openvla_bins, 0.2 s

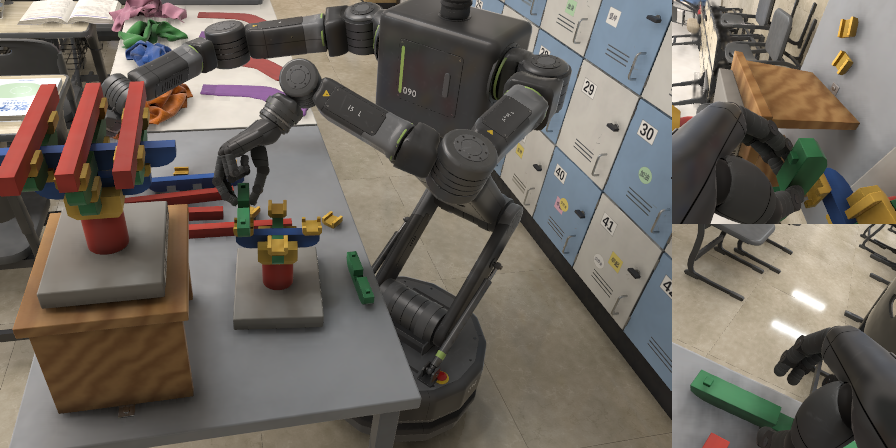R -543 -74 1236, 0 93 37, -98 8 -19, 49, tips 15 15 124, 24 79 125, 6 78 125, -10 40 66, -21 39 59. L -163 -46 1002, 0 100 8, 99 -1 10, 15, tips 15 -31 124, 24 -61 125, 7 -61 125, -10 -43 56, -22 -42 51. Base. Camera 1571, 5 -80 -60

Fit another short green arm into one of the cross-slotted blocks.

128 128 128 128 128 128 121 128 130 128 128 127 128 128 127 128 128 128 128 128 128 128 128 131 129 128 128 132 2 128 128 128 128 128 128 128 128 128 128 128 128 128 128 128 128 128 128
